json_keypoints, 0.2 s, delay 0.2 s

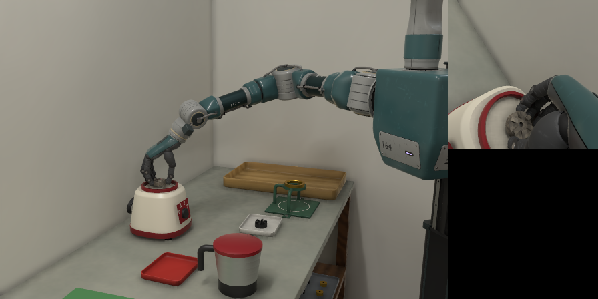R 544 -501 156, 0 0 -100, 98 -20 0, 32, tips 14 22 125, 21 70 126, 3 69 126, -13 63 122, -27 66 110. Base. Camera 762 862 579, -29 -93 -23, -96 29 0
{"arm": {"points": [544.7, -501.4, 275.7, 518.8, -496.2, 155.7, 570.1, -506.8, 155.6], "thumb": [14.2, 22.2, 124.6], "index": [21.4, 70.0, 126.0], "middle": [3.4, 69.4, 125.5], "ring": [-12.6, 62.8, 121.9], "little": [-27.1, 65.6, 109.6]}, "base": [0.0, 0.0, 0.000]}

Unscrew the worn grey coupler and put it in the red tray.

{"arm": {"points": [545.2, -500.6, 274.8, 521.8, -481.2, 154.9, 567.0, -521.1, 154.7], "thumb": [15.3, 17.7, 124.5], "index": [21.0, 75.8, 126.0], "middle": [3.4, 75.0, 125.6], "ring": [-12.6, 69.7, 121.9], "little": [-27.2, 72.4, 109.6]}, "base": [0.1, 0.0, 0.000]}
